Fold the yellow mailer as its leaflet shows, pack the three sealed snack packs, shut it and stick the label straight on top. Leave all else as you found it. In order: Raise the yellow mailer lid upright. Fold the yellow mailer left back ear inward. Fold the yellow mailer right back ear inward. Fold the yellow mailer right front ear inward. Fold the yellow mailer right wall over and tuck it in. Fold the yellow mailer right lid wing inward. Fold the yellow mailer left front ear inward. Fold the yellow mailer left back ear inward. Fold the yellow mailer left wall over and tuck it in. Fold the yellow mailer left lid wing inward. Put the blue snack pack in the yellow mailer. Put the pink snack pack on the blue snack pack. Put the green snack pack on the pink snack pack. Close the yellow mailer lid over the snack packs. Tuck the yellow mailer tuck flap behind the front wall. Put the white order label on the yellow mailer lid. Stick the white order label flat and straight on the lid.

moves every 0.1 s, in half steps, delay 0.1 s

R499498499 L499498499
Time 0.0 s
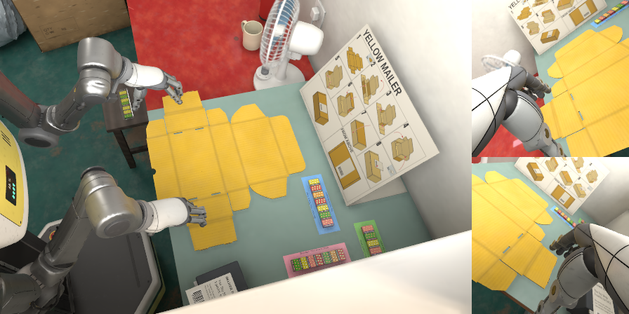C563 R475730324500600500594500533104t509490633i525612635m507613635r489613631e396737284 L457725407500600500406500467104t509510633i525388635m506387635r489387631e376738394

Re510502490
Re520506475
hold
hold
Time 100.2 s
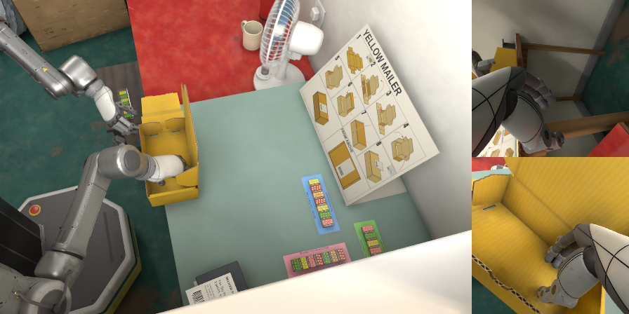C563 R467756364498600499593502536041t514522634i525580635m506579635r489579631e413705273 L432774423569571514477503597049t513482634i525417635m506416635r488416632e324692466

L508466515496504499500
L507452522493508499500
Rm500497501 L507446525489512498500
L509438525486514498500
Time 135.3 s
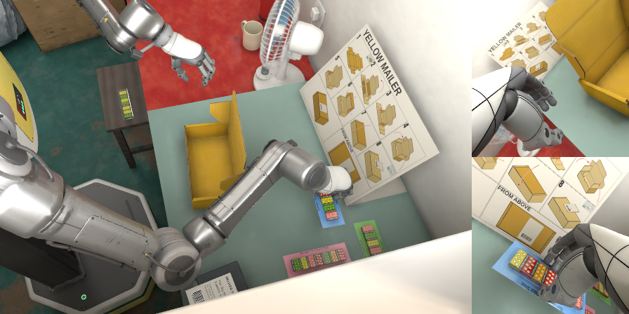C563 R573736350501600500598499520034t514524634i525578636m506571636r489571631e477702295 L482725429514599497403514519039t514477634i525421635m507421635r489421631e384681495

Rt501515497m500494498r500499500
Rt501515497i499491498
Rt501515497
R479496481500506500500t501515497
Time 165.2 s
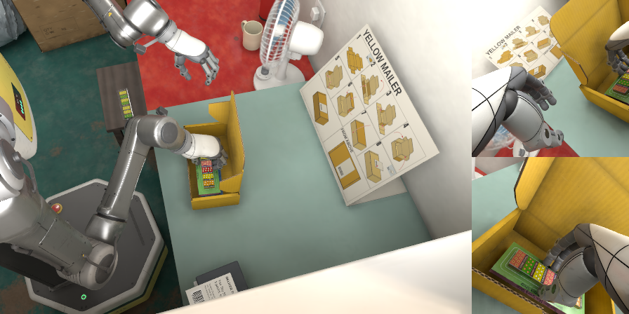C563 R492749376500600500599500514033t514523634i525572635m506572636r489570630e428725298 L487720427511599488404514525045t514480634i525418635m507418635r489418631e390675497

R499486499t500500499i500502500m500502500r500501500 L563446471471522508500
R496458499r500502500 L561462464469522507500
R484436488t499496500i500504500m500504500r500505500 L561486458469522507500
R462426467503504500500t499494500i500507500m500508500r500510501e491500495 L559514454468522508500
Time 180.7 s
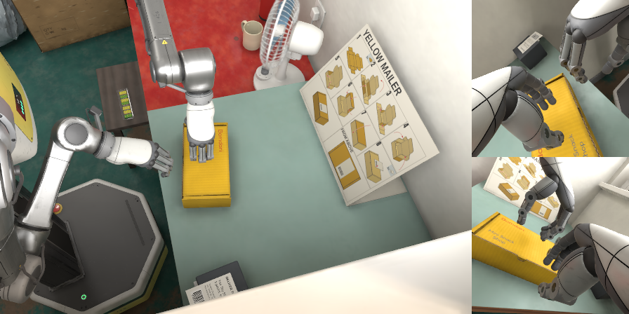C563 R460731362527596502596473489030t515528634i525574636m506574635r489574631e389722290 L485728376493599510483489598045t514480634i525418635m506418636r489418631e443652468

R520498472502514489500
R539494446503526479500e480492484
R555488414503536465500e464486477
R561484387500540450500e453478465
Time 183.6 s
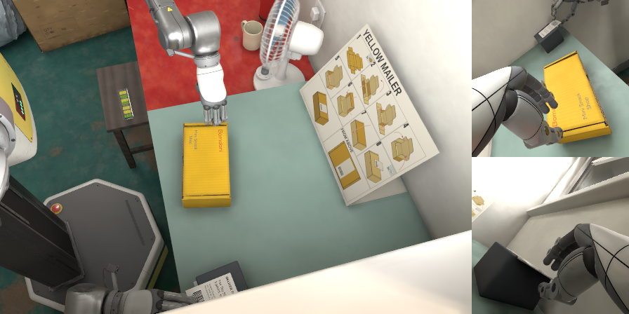C563 R485741276584553492553415495030t515528634i525574636m506574635r489574631e361691253 L494724402498600503468497595030t515474634i525427635m506427636r489426631e430648485

R516498506 L513492548497492497500t501490498i499507499m500503499
R507498504 L505496521499496499500t500499500i499500500m501500500
L502498507t500495499i500502500m500502500
Lt499503501i501497501m500499501
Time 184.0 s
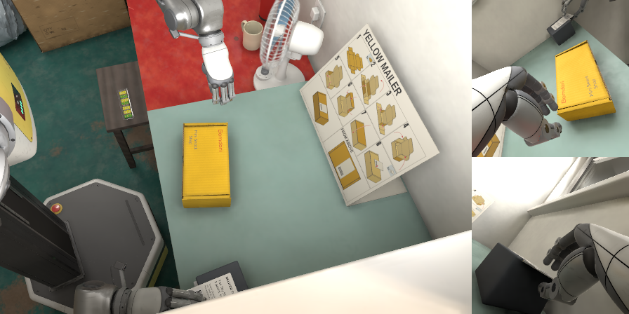C563 R488741278584553492553415495030t515528634i525574636m506574635r489574631e364694254 L498723414500600500462500592019t516466633i524432635m506430635r489428631e424647490

Lm500499500
Rt500501500i500498500m500499500r500499500
Rt501504500i500495500m500496500r500496500 Li500499500
Ri500495500 Lt500501500
Rt501504500i500494500m500495500r500496500
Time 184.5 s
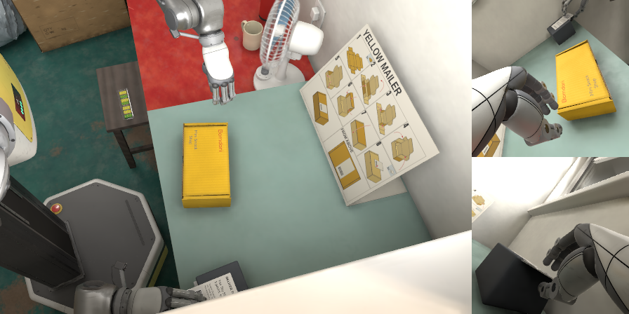C563 R488741278584553492553415495027t515529634i525572636m506572635r489573631e364694254 L498723414500600500462500592024t515469634i525429636m507429635r489428631e424647490

Rt501503500i500494500m500495500r500496500
Rt500503500i500494500r500496500
Rt501503500i500494500m500495500r500496500
Rt501503500i500494500m500495500r500495500
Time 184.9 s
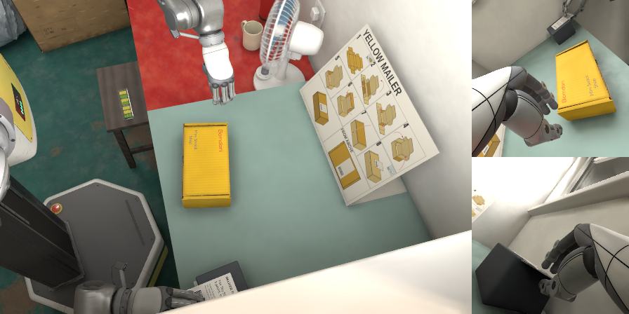C563 R488741278584553492553415495016t516533634i525565636m506566635r489568631e364694254 L498723414500600500462500592025t515470634i525429636m507429635r489428631e424647490

Rt501504500i500494500m500495500
Ri500494499m500495500r500495500
Rt501504500i500499499m500495500r500495500
Rt501504500i499500499m500495500r500495500
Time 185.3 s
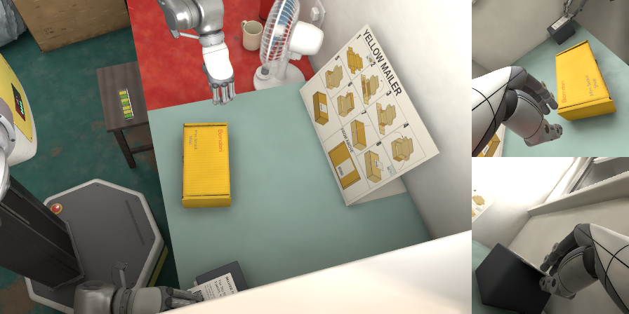C563 R488741278584553492553415495006t516538634i526559636m506561635r489563631e364694254 L498723414500600500462500592025t515470634i525429636m507429635r489428631e424647490

Rm500500499r500495500
Rt501505500m500500499r500496500
Rt501508498i499496499m500496498r500495500
Rt501508497i499495498r500499499
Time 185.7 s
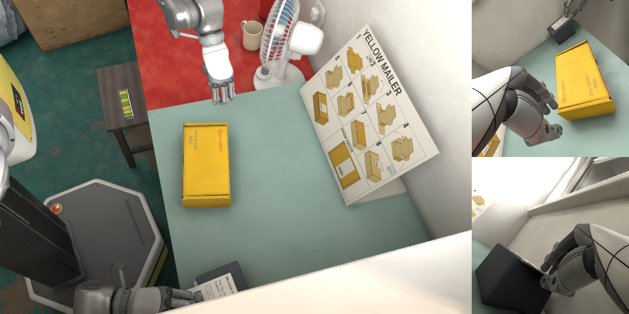C563 R488741278584553492553415495005t517539635i525560635m506560635r489557631e363694254 L498723414500600500462500592025t515470634i525429636m507429635r489428631e424647490

R500498500t501509497i499494498m500494499r500498499
R499492499493500499500t501508497r500497499
R497484500484500499500t500507498r500498499
R494478503480500498500t500507498i500496499r500498499
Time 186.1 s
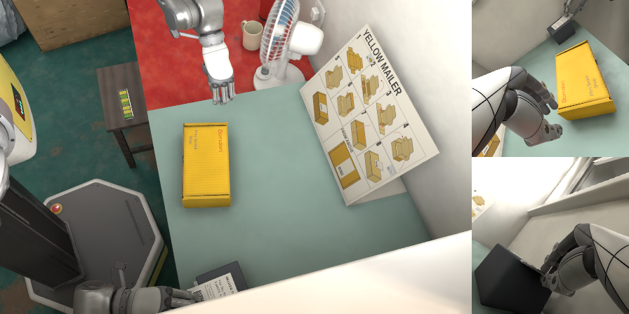C563 R488740278585552491552415497000t517542634i524557635m507558636r489556631e363694254 L498723414500600500462500592025t515470634i525429636m507429635r489428631e424647490

R489470506480500495500t500508497m499496498r500497499
R485456510483504492500t500509497i499495498r500499500e474498522
R481442515487510488500t500510497i499494498m500495498e465502538
R480438525490514485500t500510497i499493498e464510554 L496498502
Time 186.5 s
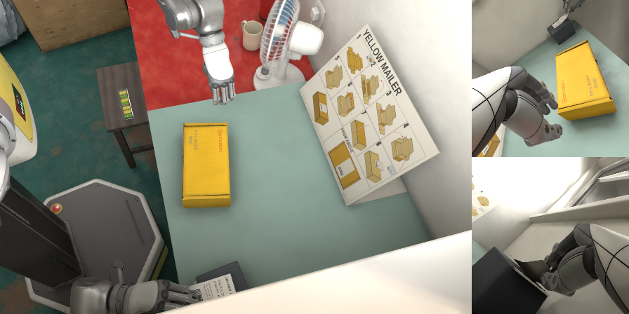C563 R487734279586548483550414509000t517544633i525557635m506556635r488553631e360693256 L498723414500600500462500592025t515470634i525429636m507429635r489428631e424647490

R483440533491516486500t500511496i499493497m500495498r500499500e472516556
R486446542497520489500t500513495i498492497m499494497e482520554
R487454543501522490500t500514495i498491497e493524551
R490472532501516493500t500515494i498491496r500499500e501518534
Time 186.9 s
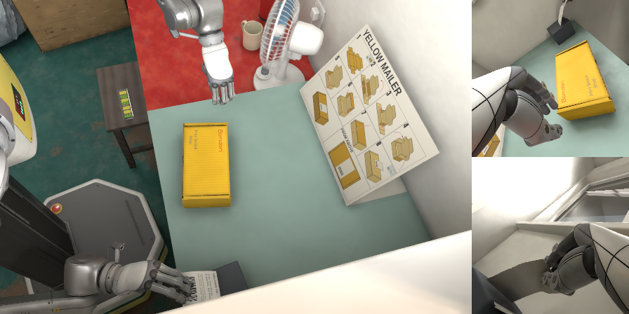C563 R483720286587538467542410507000t518544633i525556635m506556635r488553631e353697270 L498723414500600500462500592025t515470634i525429636m507429635r489428631e424647490

R494488516500508497500t500516494i498490496m500494497e506510511
R499494504t500518493i498490495m500493497r500499499e507504498
Rt500519492i498489495r500498499
Rt500519492m499492496
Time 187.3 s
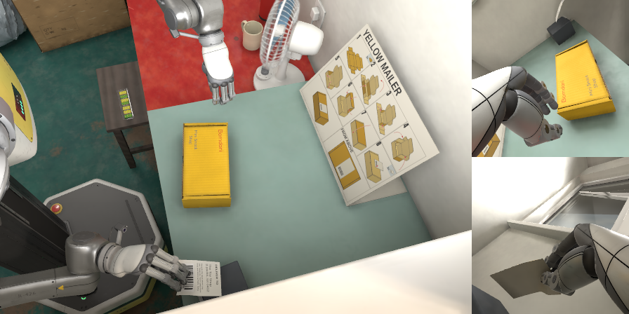C563 R482717289585537462541409504000t518544633i524556635m506556635r489552630e353698272 L498723414500600500462500592025t515470634i525429636m507429635r489428631e424647490

R497500500t500520492i497488495
R497498509t500521491
R500498547499502499500t500522490i497487494m500491495e520520508
R505498589t500523489i498485493e542538514
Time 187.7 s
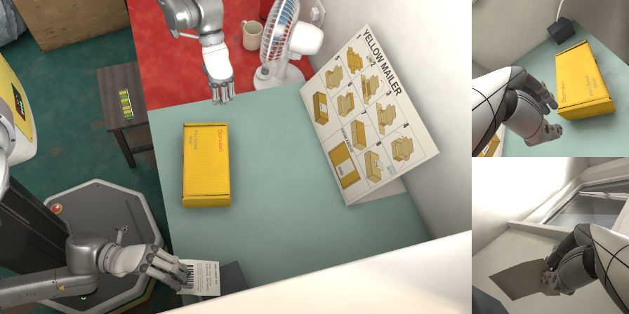C563 R482717290585536463541409504000t518544633i524556635m506556635r488550630e353698272 L498723414500600500462500592025t515470634i525429636m507429635r489428631e424647490

R507500610t500524489r500499500e556548519
R509500614497502500500t500525489i497484493e563550523
R507500613t500526488m499490495e573552527
R506498612500502500500t500527487i495484492m499489494r500499500e578552531
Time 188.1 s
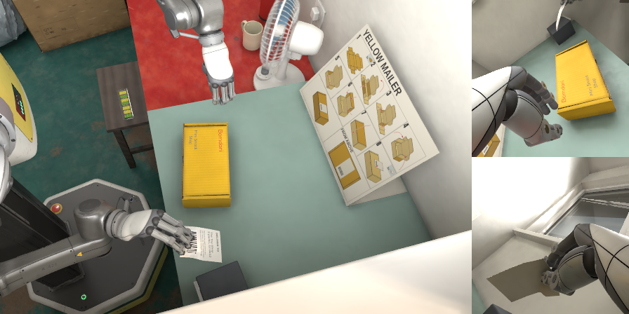C563 R484717315585535460540409505000t518545633i525556635m507556635r488550630e367710277 L498723414500600500462500592025t515470634i525429636m507429635r489428631e424647490

R507498610499502501500t500527487i496483491e585552538
R508498611t500528486i496481491m499488494r500498499e591548546
R508500611497500500500t501530485i495482491e595544553
R506500612t501531484m500487493e600540560
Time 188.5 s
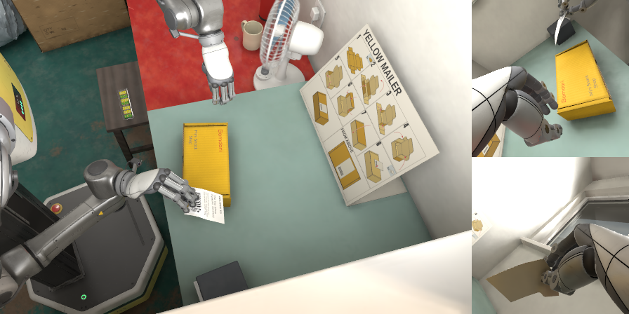C563 R485717336584535458541409505000t518545633i526555635m506556636r488549630e381718284 L498723414500600500462500592025t515470634i525429636m507429635r489428631e424647490

R506498612500502500500t501531484i496480490e603534568
R507500607499502501500t501532484i497478489e599526575
R506512590499502501500t501533482i496478488m497489494e568514574
R504526569t501534481
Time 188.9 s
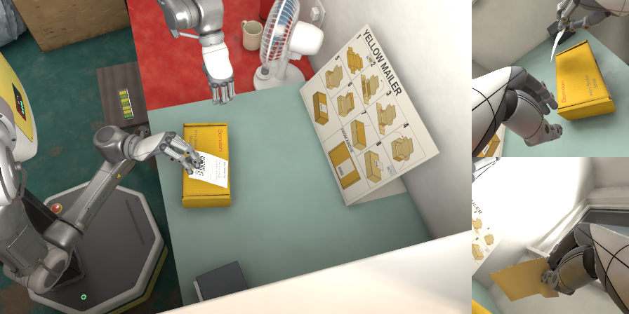C563 R487717363584533456540409507000t518545633i524555635m509555635r488548629e405726302 L498723415500600500462500592025t515470634i525429636m507429635r489428631e424647490

R500526538t501535481m496488493r500499500
R499518510t501535481m498486492
Rt501535481i494479489
Rt501534481
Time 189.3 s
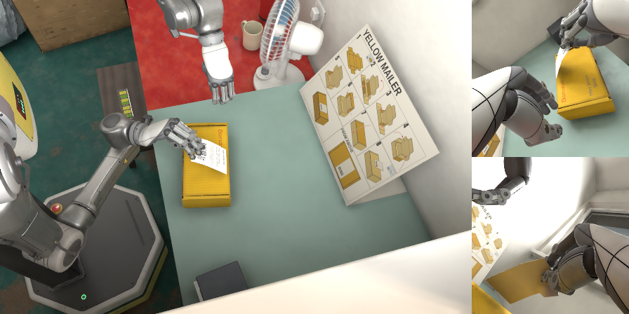C563 R487722370583533456540409506000t518545633i526555635m502556636r488547629e406726307 L497723415500600500462500592025t515470634i525429636m507429635r489428631e424647490

R500500497t501534482m504486492r500499500
Rt500534481
Rt500534482i495478488
Rt500534482m500487492
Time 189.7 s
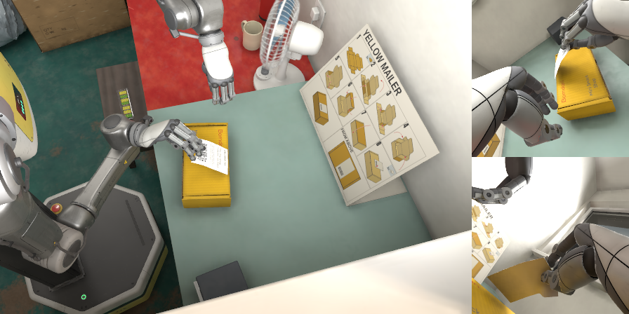C563 R487723370583534456541409506000t518545633i525556635m505555636r488546629e406726307 L498723415500600500462500592025t515470634i525429636m507429635r489428631e424647490

Rt500534482
R498498496t500533482i495477488m499487493
Rt499533482
Rt499533482
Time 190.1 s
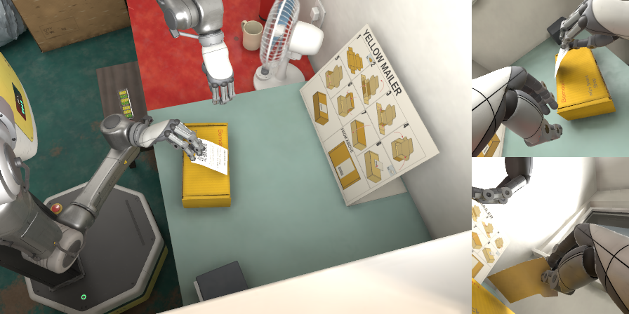C563 R487723369583534456541409506000t518545633i524556635m507555635r488546629e406726307 L497723415500600500462500592025t515470634i525429636m507429635r489428631e424647490

Rt499533482
Rt499533482
R500502500497500500500t499533482
R500508500493498499500t499533482
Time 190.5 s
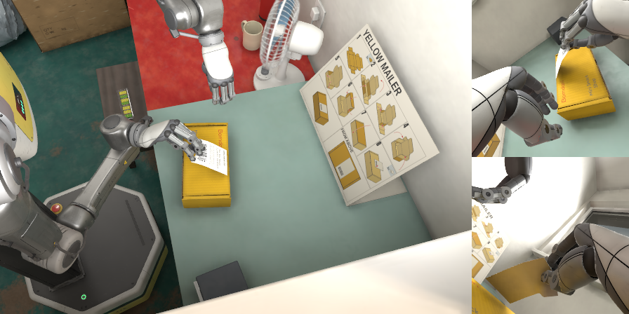C563 R487723369583534456541409506000t518545633i525555635m508556636r488546629e406726307 L497723415500600500462500592025t515470634i525429636m507429635r489428631e424647490

R499512499493498499500t499533482
R497512497t499533482
R493512499t499533482
R489514498500500503500t499533482
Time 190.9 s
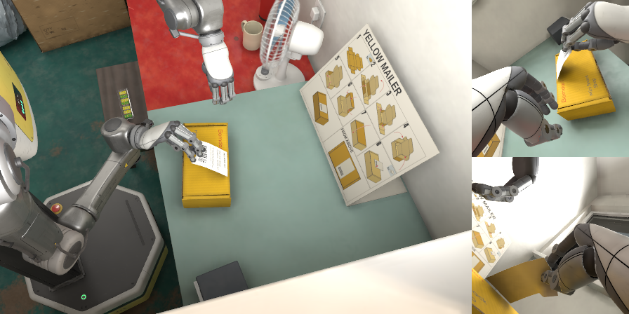C563 R487725369584532456540409510000t518545633i525555635m508556636r488546629e407726306 L498723415500600500462500592025t515470634i525429636m507429635r489428631e424647490

R489510498t499533482
R493504499500500503500t499533482
Rt499533482m498486492
Rt499533483
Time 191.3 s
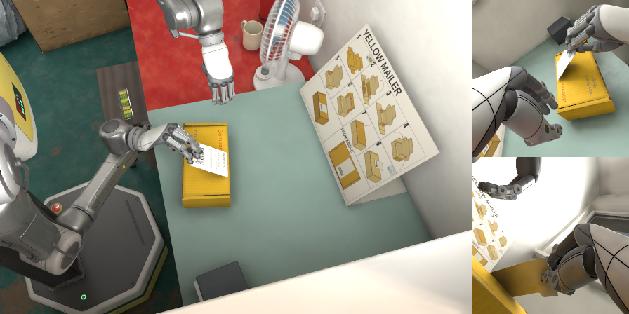C563 R485727369583533456542410510000t518545633i525555635m508556636r488546629e405726306 L497723415500600500462500592025t515470634i525429636m507429635r489428631e424647490

Rt499533483
Rr499514505
Rr499513505
Rm504486492r499513504
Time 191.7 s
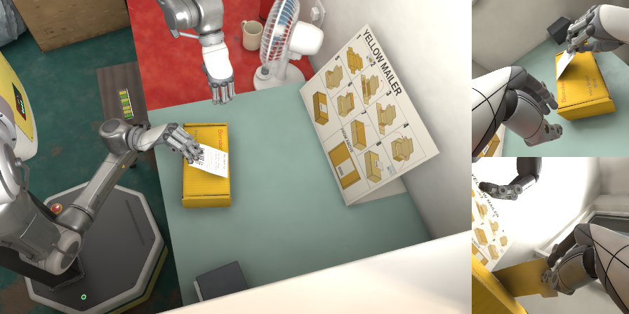C563 R485727369583533456542410510000t518545633i525555635m502555635r488551631e405726306 L498723415500600500462500592025t515470634i525429636m507429635r489428631e424647490

Rt506532484r499513503
Rt506532484r499512502
Rt506532484r499513502
Rt506532484r499510501
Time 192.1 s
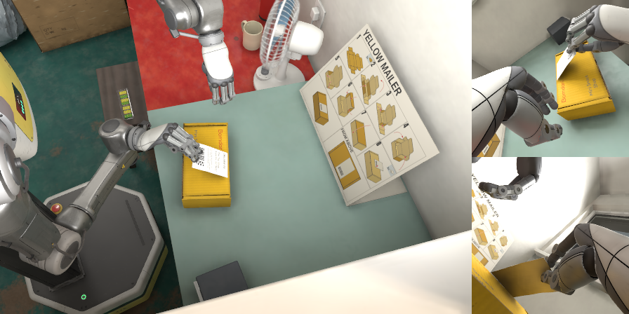C563 R485727369583534456542410510000t518545633i525555635m503555636r486566635e405726306 L497723415500600500462500592025t515470634i525429636m507429635r489428631e424647490

hold
hold
hold
R496504496499496501500
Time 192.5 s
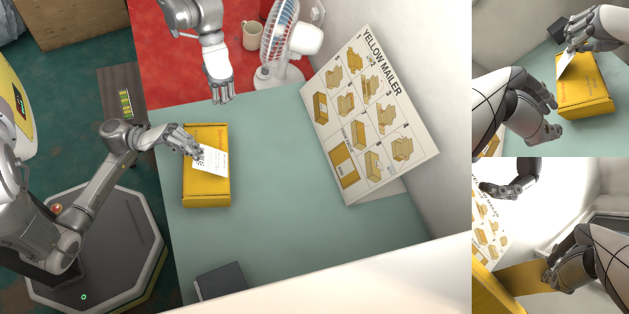C563 R485727369583534456542410510000t518545633i525555635m503555636r486575636e405726306 L497723415500600500462500592025t515470634i525429636m507429635r489428631e424647490

R490510496497494503500
R486516495497496503500
R487518496499500504500
R491520497499500507500
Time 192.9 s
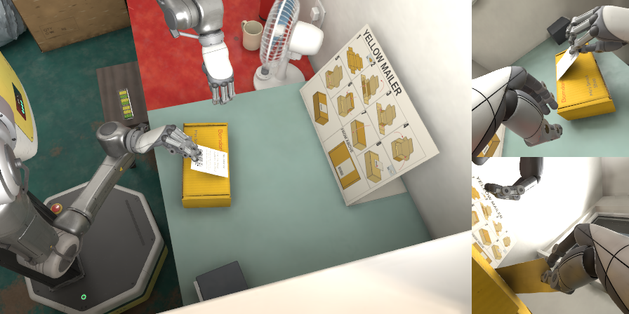C563 R484729369584534457543411513000t518545633i525555635m503555636r486575636e404726304 L498723414500600500462500592025t515470634i525429636m507429635r489428631e424647490

R493520499499500510500
R494520497500500511500
R496518499500500511500
R496510499500500508500
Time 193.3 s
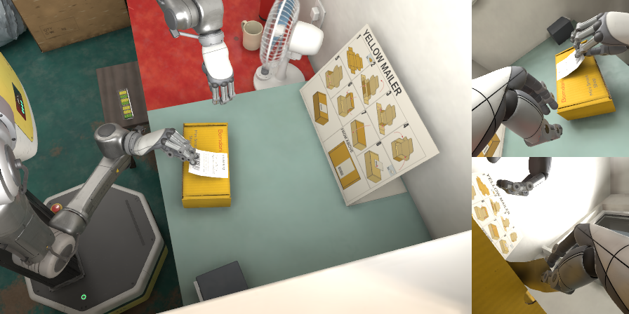C563 R482734369581539457549414513000t518545633i525555635m503555636r486575636e402726304 L498723415500600500462500592025t515470634i525429636m507429635r489428631e424647490

hold
R499498499
hold
Rt505525489i496482492m502489494 L498500490
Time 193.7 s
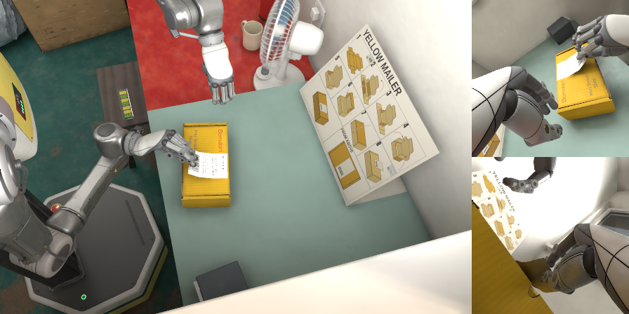C563 R482736369580542457552416514000t518545633i525555635m503555636r486575636e401726305 L498723415500600500462500592025t515470634i525429636m507429635r489428631e424647490

R501496499t502509497i499494498m501496498 L500506450501508496500e523508478
R503494500t500499500i501500500m500501500 L501512408503514494500e544516456
R504494498i502501500r500501500 L503514388503516494500e556520440
R504494498t500499500m500501500r500502500 L503514385503518491500
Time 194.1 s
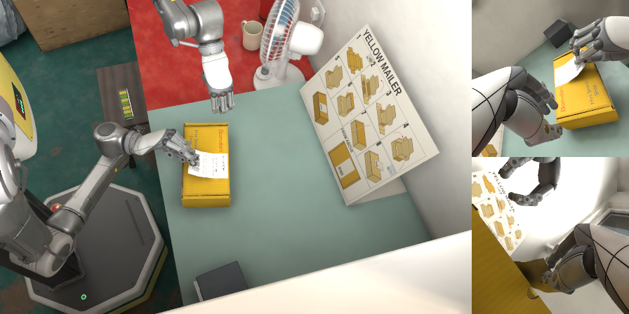C563 R482735369580542457552416514000t517544634i525556636m502555636r485575636e401726305 L498724405502600501467500594025t515470634i525429636m507429635r489428631e429649485

R503492500i500501500m500501500 L501516387503518491500
R501492501t500497500i500503500m500504500r500503499 L500518388501516493500
Rt499493500i500508500m500508500r501502498 L500528400501516493500
R500498500t498489500i500509500m502509500r502498497 L500540418501514493500
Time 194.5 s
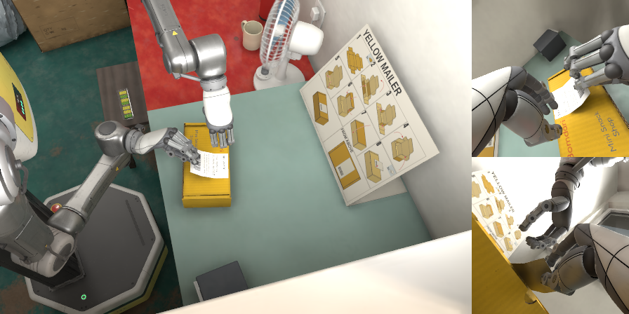C563 R483734369580542457552416513000t517542634i525558636m502557636r485577635e401726305 L499728381507600502479500598025t515470634i525429636m507429635r489428631e440654470

Rt498489500r503494497 L498542452
Rt499491500i500503500m503503500r502493498 L497538483
Rr501494499 L497528500
Rm502501500r500495499 L497520500
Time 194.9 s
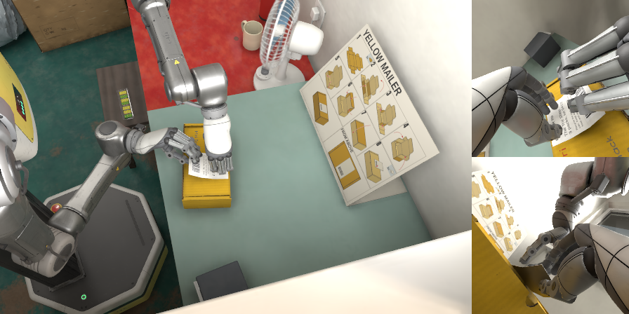C563 R484734369580542457552416513019t515531634i525567636m504566636r488573632e402726305 L500737369510599502485499599025t515470634i525429636m507429635r489428631e444661461

Rt500500501 L497516500
Rt500501501 L497514500
Rt500502501
Rt500502500
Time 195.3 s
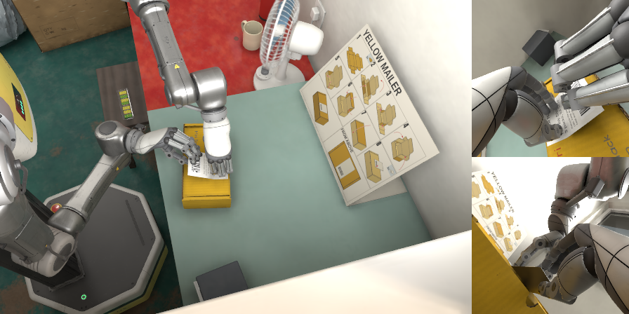C563 R483734370580542457552416513021t515530634i525567636m506567636r488568631e402726305 L500740369510599501485500599024t515470634i525430635m507429635r489428631e443663460

Rt500502500 Li500498501
Rt500502500
Rt500503500
Rt500503499 Li500497501
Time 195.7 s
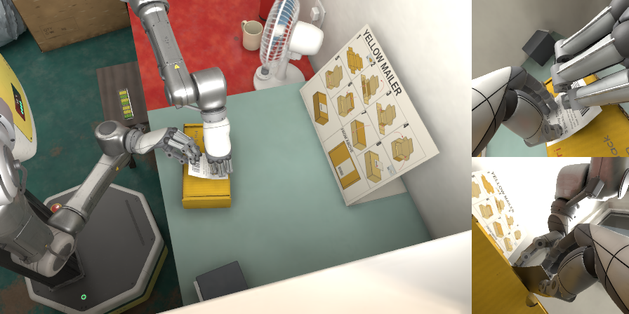C563 R483734369580542457552416513019t515532635i525567636m506567636r488568631e402726305 L500740369510599501485500599024t515470634i525430635m507429635r489428631e443663460

Lt500499500
R500500503 Li500496501
hold
R499498501
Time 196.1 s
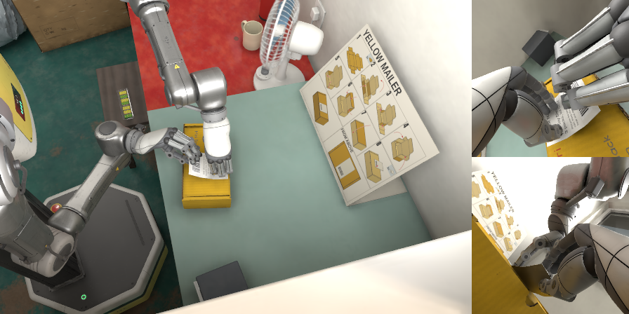C563 R483734369580542457552416513018t516533634i525567636m506567636r488568631e402726305 L500740369510599501485500599024t515470634i525431635m507429635r489428631e443663460

Li500495501
Lt500499500
Rt500502500
Lt500499500i501495502
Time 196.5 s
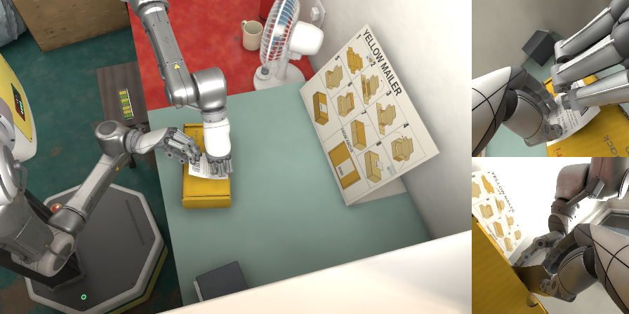C563 R483734370580542457552416513018t516533634i525567636m506567636r488568631e402726306 L500740369510599501485500599024t515470634i525430635m507429635r489428631e443663460

Rt500502500
hold
R500498500500500503500t500502499
R497498500500500508500 Li501494501
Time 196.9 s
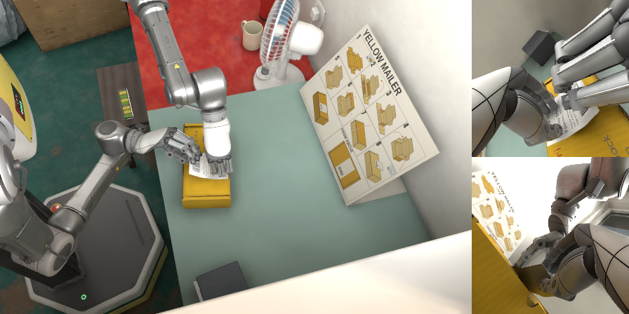C563 R483734370580542457552416513017t516534634i525567636m506567636r488568631e402726306 L500740369510599501485500599024t515470634i525430635m507429635r489428631e443663460

R494498500501500514500 L499512501503500500500
R493498499499500516500 Li501493501
R494498497499500516500t500500501
R496498499499500516500t500499501
